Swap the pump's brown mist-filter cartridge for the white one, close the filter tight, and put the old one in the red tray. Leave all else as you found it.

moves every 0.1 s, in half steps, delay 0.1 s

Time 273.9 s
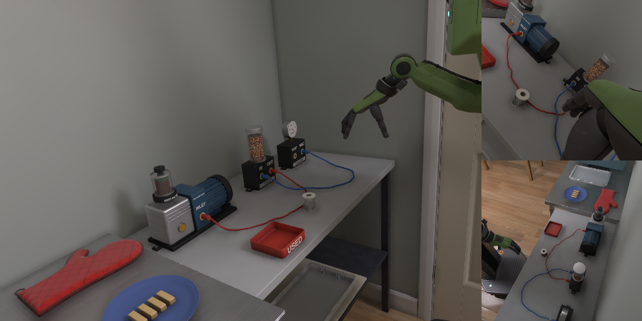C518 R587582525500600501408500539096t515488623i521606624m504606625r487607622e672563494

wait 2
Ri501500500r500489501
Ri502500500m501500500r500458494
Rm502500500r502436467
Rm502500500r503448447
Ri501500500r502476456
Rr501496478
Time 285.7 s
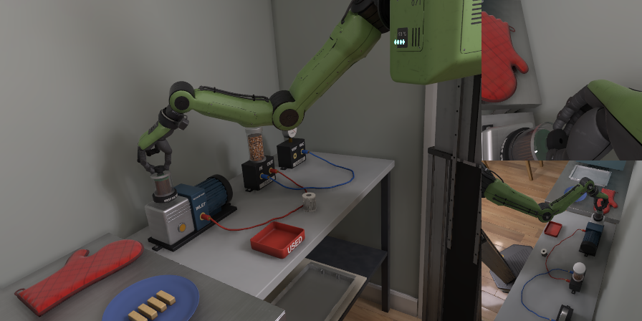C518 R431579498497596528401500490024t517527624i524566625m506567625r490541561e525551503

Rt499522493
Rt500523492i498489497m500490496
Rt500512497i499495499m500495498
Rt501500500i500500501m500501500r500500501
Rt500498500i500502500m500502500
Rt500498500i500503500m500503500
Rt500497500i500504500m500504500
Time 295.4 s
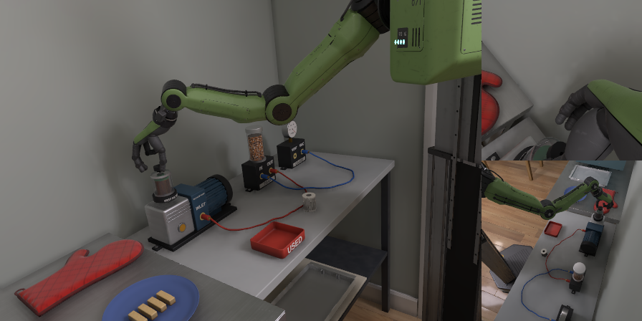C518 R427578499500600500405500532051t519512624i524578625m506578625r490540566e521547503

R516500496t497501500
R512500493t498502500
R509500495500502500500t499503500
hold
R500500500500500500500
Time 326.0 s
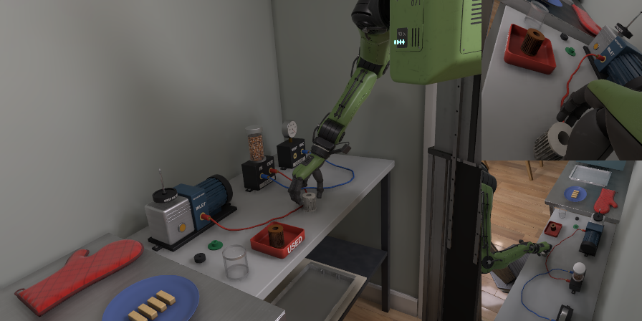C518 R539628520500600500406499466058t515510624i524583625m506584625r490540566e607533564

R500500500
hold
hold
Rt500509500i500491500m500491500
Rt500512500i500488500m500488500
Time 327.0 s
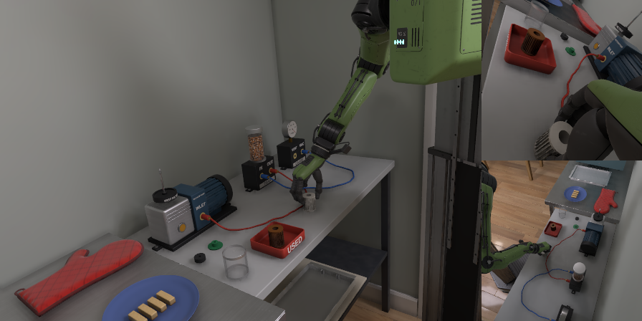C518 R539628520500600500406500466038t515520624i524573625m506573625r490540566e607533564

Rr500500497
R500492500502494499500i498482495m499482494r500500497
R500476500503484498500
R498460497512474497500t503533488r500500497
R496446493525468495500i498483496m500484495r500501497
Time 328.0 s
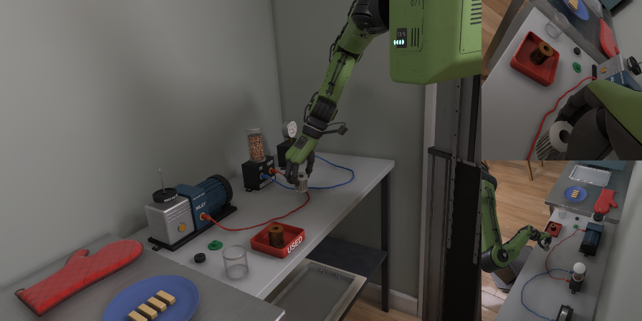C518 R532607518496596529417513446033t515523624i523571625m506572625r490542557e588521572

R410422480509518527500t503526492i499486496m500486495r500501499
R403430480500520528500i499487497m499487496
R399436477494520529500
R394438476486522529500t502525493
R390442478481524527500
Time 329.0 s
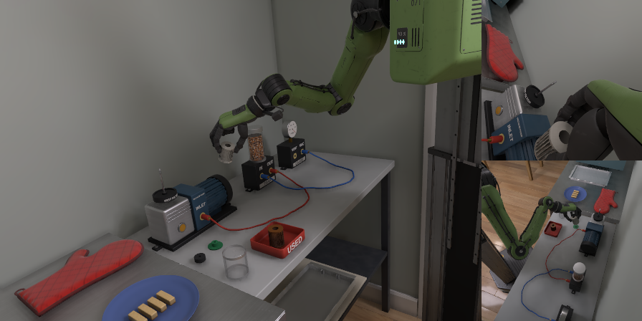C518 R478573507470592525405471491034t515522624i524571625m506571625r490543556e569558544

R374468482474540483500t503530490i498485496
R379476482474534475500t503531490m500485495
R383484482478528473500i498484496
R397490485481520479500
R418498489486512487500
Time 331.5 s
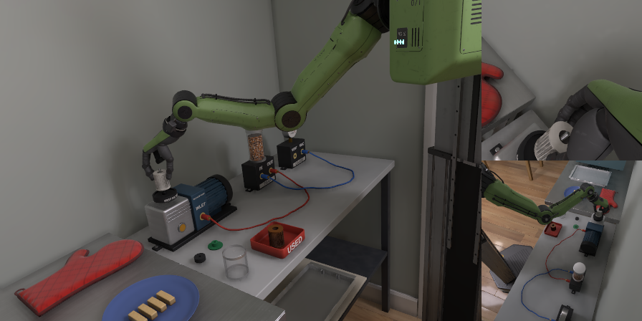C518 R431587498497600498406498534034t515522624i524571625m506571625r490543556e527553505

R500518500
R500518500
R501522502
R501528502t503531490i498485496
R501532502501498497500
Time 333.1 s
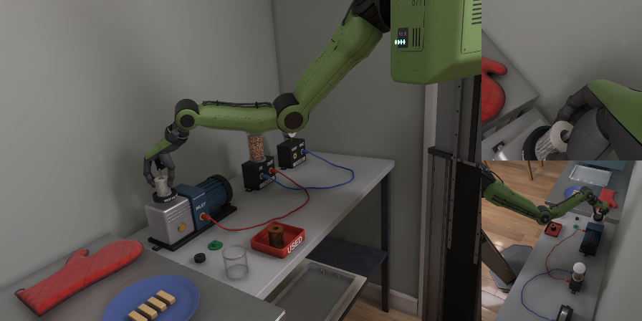C518 R431591498497600498405497532033t516522624i524569625m506570624r490543556e528554505

Rt502529491i498487497m499486496
Rt502528491m499487496
Rt501527492i498488497m499487496
Rt501520495i498491498m500490497
Rt500507499i499497499m500497499
Rt500499500i500501500m500501500
Rt500498500i501502500m500502500
R500498500t500497500i500503500m500503500
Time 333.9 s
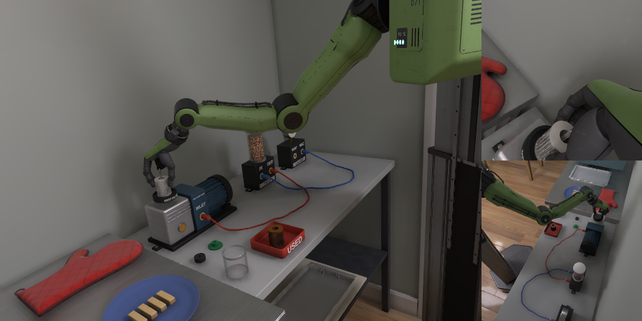C518 R431591498497600498405498532037t516520624i524572625m506573625r490543556e528554505

R499494498t500496500i500504500m500504500
R499482498t500490500i499510500m500510500r500498504
R499440498502500496500t499492500m500507500r500497506
R507404496504500495500t499495500i499506500r500497507
R543416475505492497500r500499506
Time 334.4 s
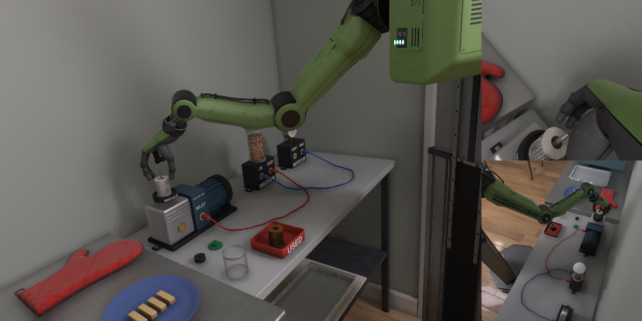C518 R431582498499600499405499533055t516511624i524582625m506582625r490540560e526552505

R585460456508482498500r500500504
R602518448506478499500r500501503
R598562450503476501500
R585596456500478500500
R570610462497482499500
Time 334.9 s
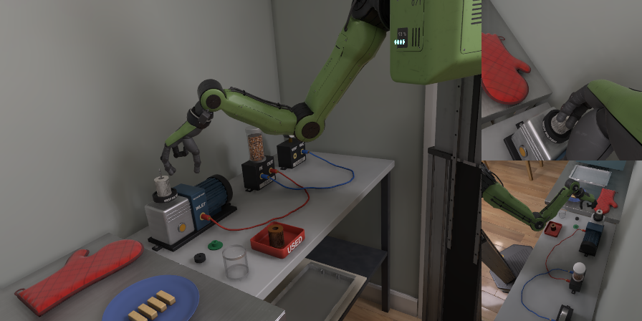C518 R453582487498600504401498516056t515511624i523583625m506582625r490540566e538562506

R556618468495486499500
R543618475495488499500
R528606484496492498500
R512586493498494497500
R504548495
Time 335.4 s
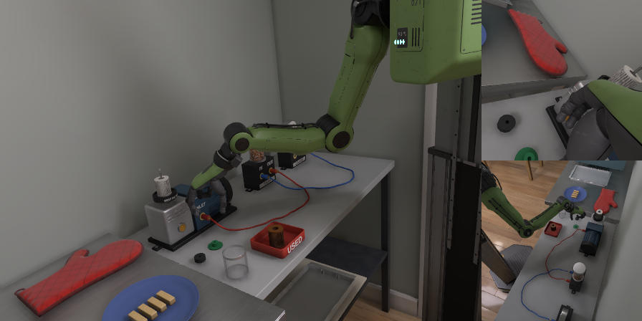C518 R464612481500600500400500505056t515511624i523583625m506582625r490540566e558572505

R502516499
hold
hold
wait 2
R497498499
hold
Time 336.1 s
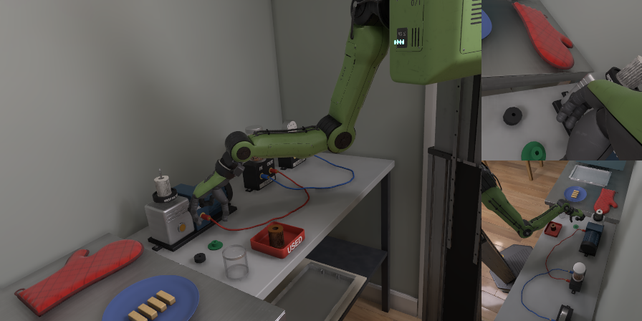C518 R465616481500600500400500504056t515511624i523583625m506582625r490540566e559573504

hold
hold
R500518500t500509500i500492500m500492500
R500534500500498500500t500512500i500488500m500489500
R500540500500496500500t500512500i500488500m500489500
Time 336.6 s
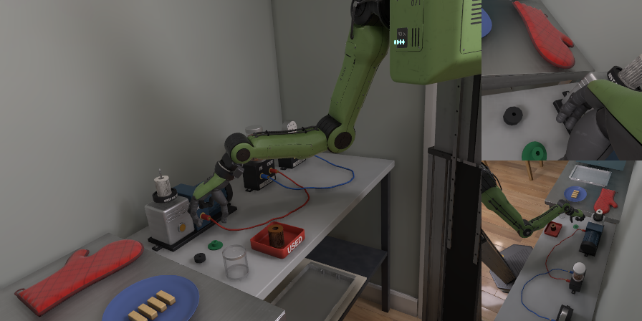C518 R464618481500600500400500504049t515515625i524579626m506578625r490540566e558573504

R499536498t500511500i500490500m500490500
R501532497498498501500t500506498i500496499m500497499r500500499
R501530497498498501500t500501500i500497500m500498500r500499500
R500528500500498500500t500503500i500497500m500499500
R500524500500498500500t501516496i499491498m500492498r500500498
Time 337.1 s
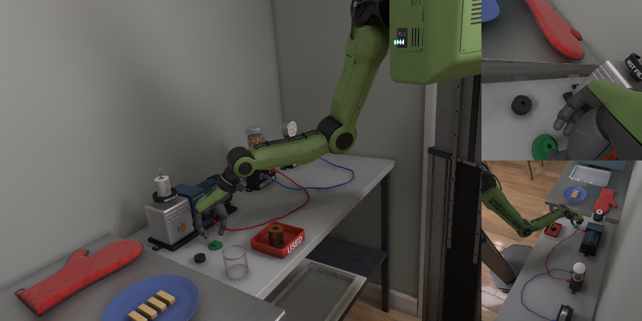C518 R464628480500600500400500501026t515526624i524567625m506568625r490540566e559573503

R500522500500498500500t500501500i500499500m501500500r500501500
R500520500t501512497i499494499m500494499r500501499
R500518500500498500500t499492502i501504501m500503502r500500502
R500516500
R500512500t499491502i501505501m500503501
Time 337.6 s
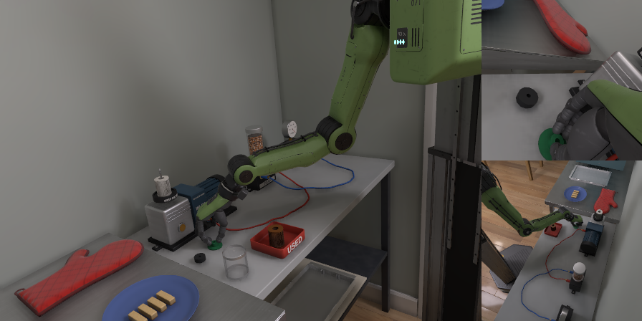C518 R464633480500600500400500500015t515533623i523563625m506564625r490540566e558573501

hold
Rt500499500
hold
Rt501505500i500497500m500496500
Ri500496500
Ri500495500m500495500
Rt500504500i500495500m500495500
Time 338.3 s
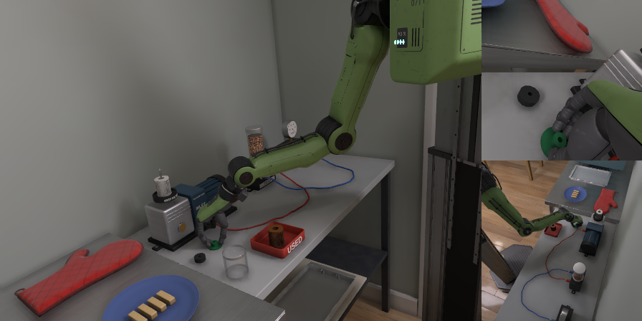C518 R464634480500600500400500500018t515530624i524563625m506563625r490540566e558573501

Rt500504500i500495500m501500500
Rt500504499i500499499m500499499r500500499
Rt501510497i499497499m500496498r500500497
Rt502516494i498494497m499492496
Ri498492497r500500497
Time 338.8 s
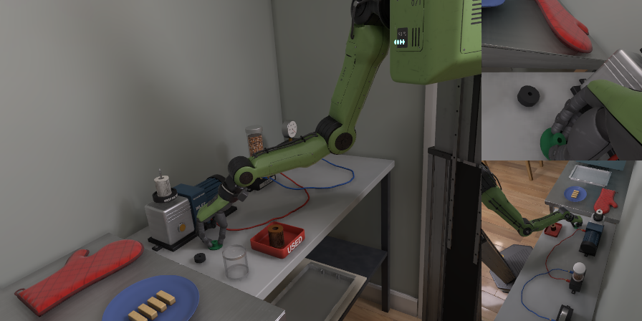C518 R464634480500600500400500500013t515533624i524561625m506561625r490540565e558573501

Rt501516495i498491497m499491497r500500497
R500498500m500492497
R500486500r500500497
R500470500r500500497
R500454500501502502500
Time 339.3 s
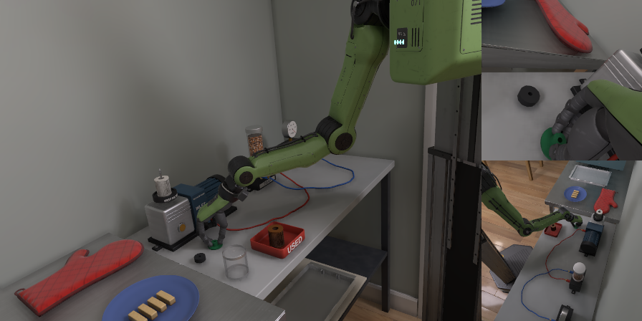C518 R464633480500600500400500500012t515534624i523560625m506560625r490540561e558573501

R498440501502502499500r500501497
R492418502503504498500
R484400504503506498500
R475390509503508498500r500501499
R470388515505512497500
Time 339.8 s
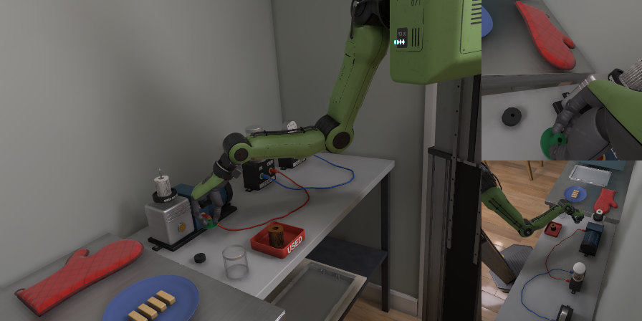C518 R463614481501600502400501503012t515533624i523560625m506560625r490541557e556572504

R462388517504514495500
R455392521504516495500
R448396525502516496500
R442404531502518499500
R431422537499520503500
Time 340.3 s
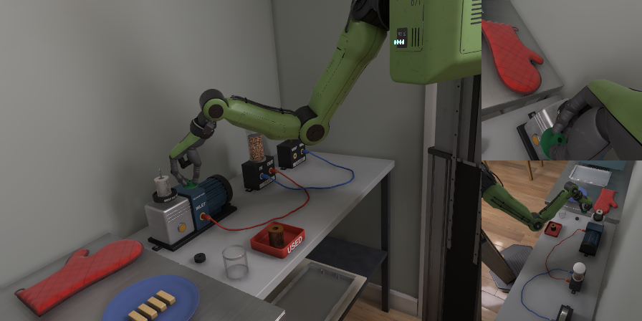C518 R452585486504600505401503516012t515533624i523560625m506560625r490542556e539563504

R427442542498520504500
R432470539497516506500
R443494533497512506500
R461512525497508506500
R474518515498506504500
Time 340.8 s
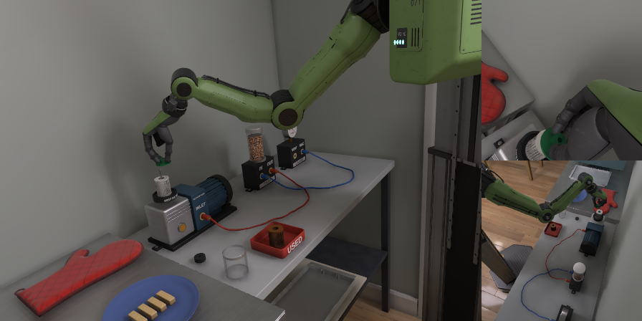C518 R434572496502600501405501531012t515533624i523560625m506560625r490542556e524550504

R488514507
hold
R501500502501500502500
hold
R502500499
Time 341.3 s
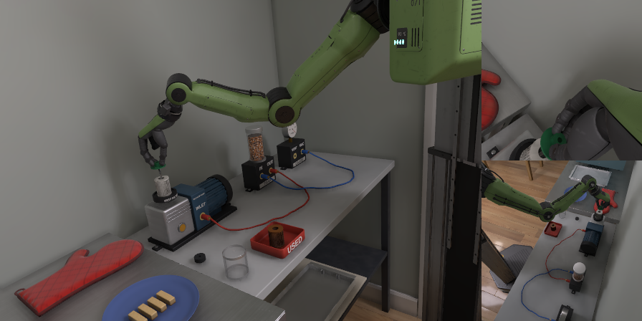C518 R431575498500600500406500533012t515533624i523560625m506560625r490542556e523549505

hold
R501504497
R501508497
R502512499
R500516500500500500500
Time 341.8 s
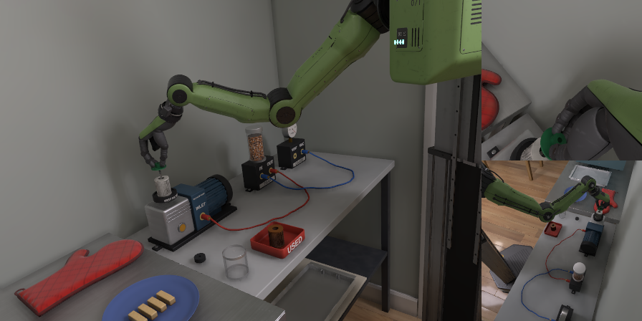C518 R431576498500600500406500533012t515533624i523560625m506560625r490542556e523549505

R500518500t500516494r500501499
R500512500
hold
hold
hold
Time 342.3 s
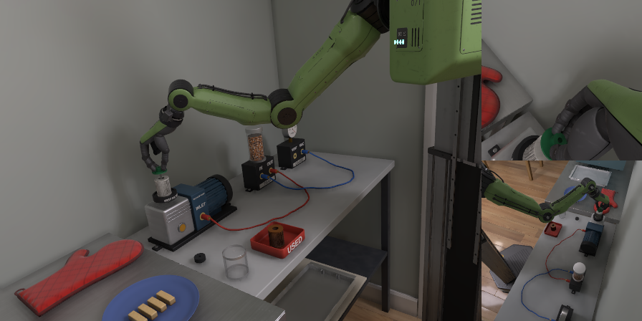C518 R431579498500600500406500533012t515533624i523560625m506560625r490543555e524550505

hold
R500516500500498500500
R500528500i500493498
R502526499
R499514498
hold
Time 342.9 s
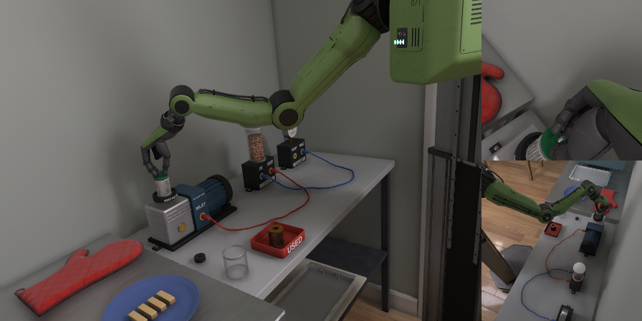C518 R431583498500600500405500532011t514534624i524560625m506560625r490543555e525551505

hold
R500500500
R500500500
hold
hold
hold
R502500499t502516495
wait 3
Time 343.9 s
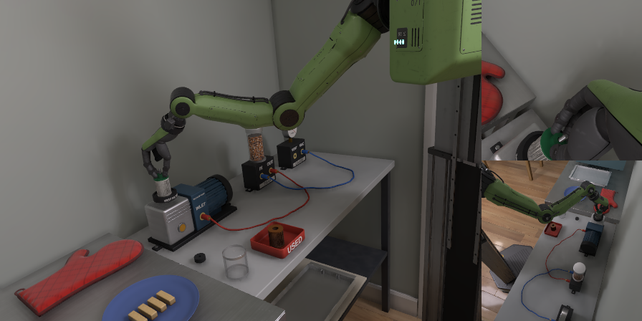C518 R431584498500600500405500532011t515534624i525560625m506560625r490543555e525552505

Rt501508498i499496499m500496499
Rt499500500i500499500m500499500
R500498500t500499500i500502500m500501500
R500490500t500498500i500503500m500503500
R500468500t500497500i500504500m500504500
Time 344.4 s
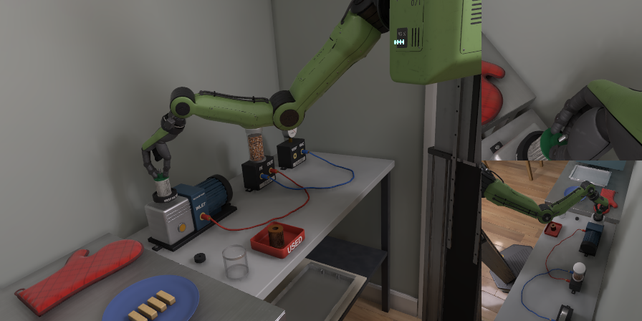C518 R431584498500600500405500532014t515532624i525560626m506561626r490543555e525552505

R506446494t500492500i500508500m500508500r500499503
R532448463504486500500t500484500i500516500m500515500r500498506
R564466431508470498500t500478500i499522500m500522500r500497507
R583492411509462499500t500477500i499523500m500522500r500498506
R587512406505460501500r500499505
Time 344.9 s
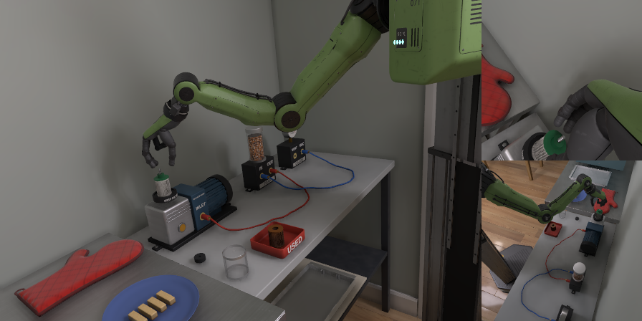C518 R438574491500600503403499522045t515517625i525577626m506577626r490541561e527554503

R587530406501460502500r500500503
R584540410499462503500
R583550411497466502500m500501500
R579558413494468501500r500500501
R577564417493472500500
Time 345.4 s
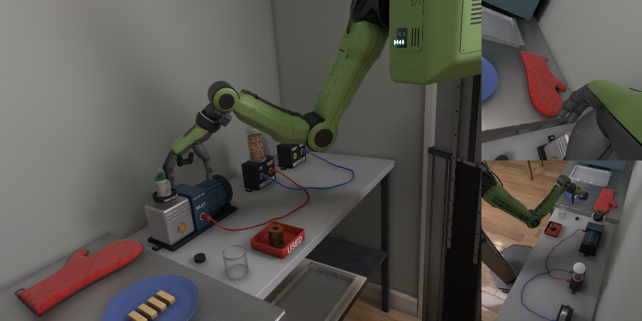C518 R460581467496600504401496487076t514501624i524592626m507592626r490540565e546568493

R573572421494474497500
R565580428495476496500
R555586439499478494500
R536584459501484495500
R519572477502490496500
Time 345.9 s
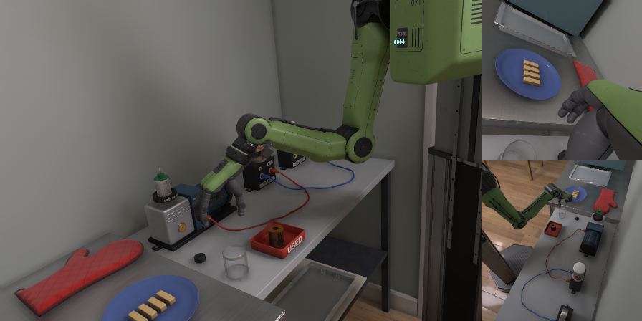C518 R478601447498600499407498464076t514501624i524592626m507592626r490540566e566575482

R508544491
R502516496500498500500
hold
hold
R500522500
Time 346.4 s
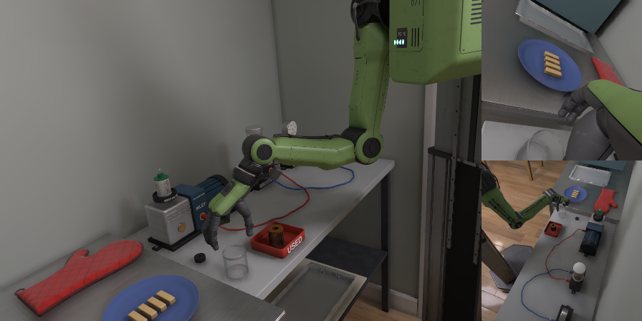C518 R481612444500600500409500459076t514501624i524592626m507592626r490540566e570576481

R500546500
R501548502
R498538501500502500500
R500530500
R500522500
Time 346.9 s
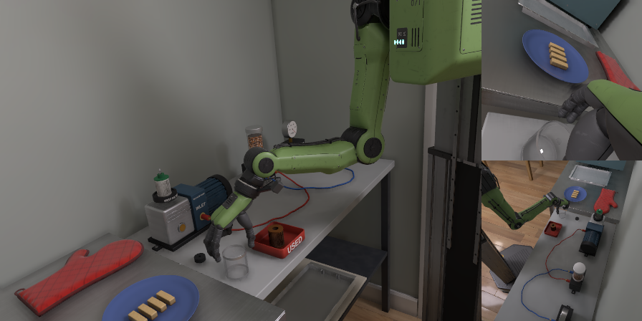C518 R480621444500600500409500460076t514501624i524592626m507592626r490540566e570576481

R500512500
hold
R500500500
hold
Rt501504500i500496500m500496500
Rt501512500i500489500m500488500
Ri500489500
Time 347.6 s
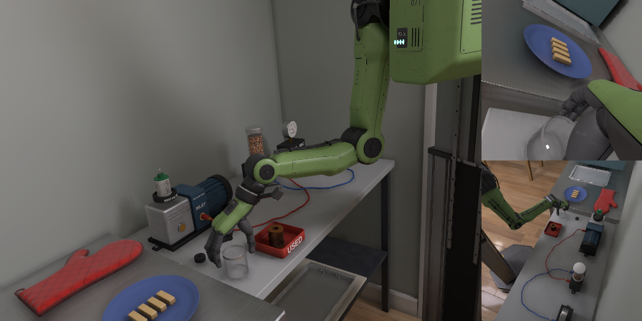C518 R480624444500600500408500460075t515502624i524592626m507592626r490540566e570576481

Rt500511500i500489500m500489500
Rt500504500i500498500m500498500r500500499
Rt500509500i500497500m500496499r500500497
Rt501516498i499494499m500494498
Rt501517498i499493499m500492498r500500497
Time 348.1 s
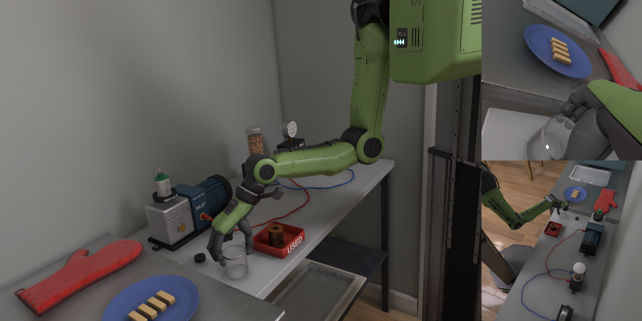C518 R480624444500600500408500460054t515512625i524581626m507581626r490540565e570576481

R500498500t501518497i499490499m500490498r500500497
R500484500
R500470500r500500497
R500454500497504499500r500501497
R497440502495508499500
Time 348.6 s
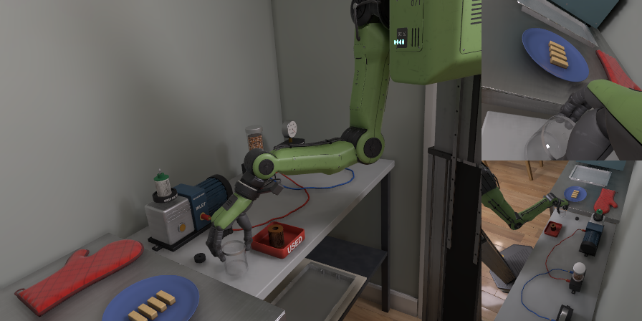C518 R481620445500600500408500460051t516514624i524580625m507580625r490540560e570576481

R488422511496510500500r500501497
R479408524497512502500
R467400535498516504500
R459400544500518504500r500501499
R451408551504518502500
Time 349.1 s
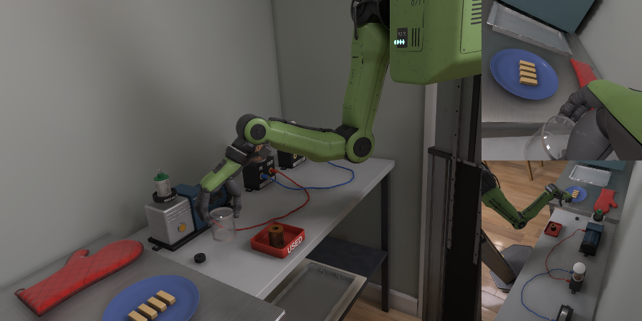C518 R475596450498600496404497471051t516514624i524580625m507580625r490541557e565575484

R447414556505518501500
R441420562507522500500
R438424565508524498500
R433430568507526496500
R431438572504528495500
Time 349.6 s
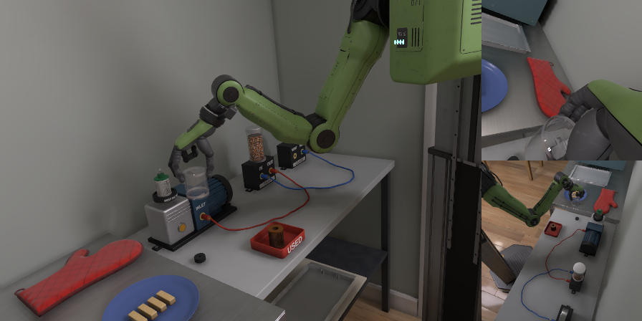C518 R460574466498600502400498491051t516514624i524580625m507580625r490542556e544567491

R426446577504532495500
R426454580501532497500
R427466581500532500500
R430478579499530503500
R442492568498526504500
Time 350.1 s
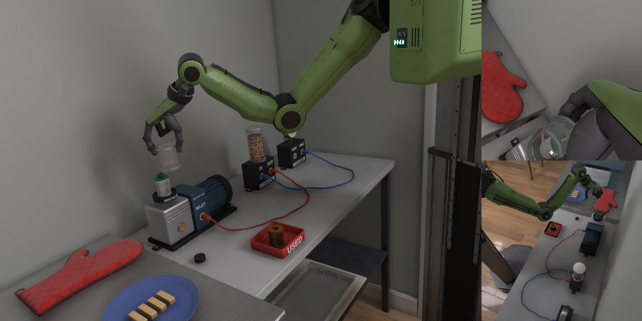C518 R440562487502600503402501520051t516514624i524580625m507580625r490542556e525552500

R455504551496520505500
R470512536498514504500
R481516523498510501500
R491512512
hold
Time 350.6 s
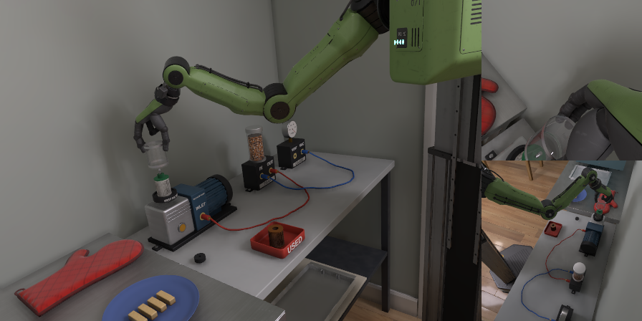C518 R431564498501600500406501535051t516514624i524580625m507580625r490542556e520546504

R503500501501500502500
hold
hold
R499502498
R497506499
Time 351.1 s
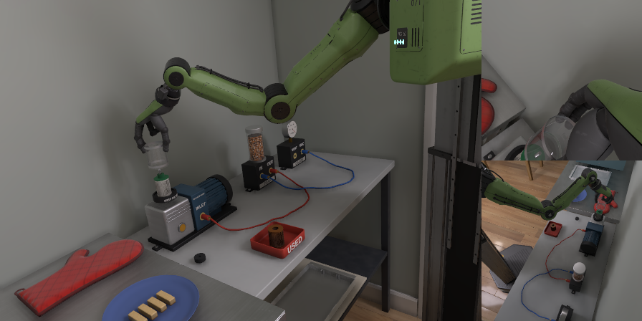C518 R431565498500600500406500535051t516514624i524580625m507580625r490542556e520546505

R499514498
R502524499500500500500
R502538499500498500500
R500548500
R500550500500498500500
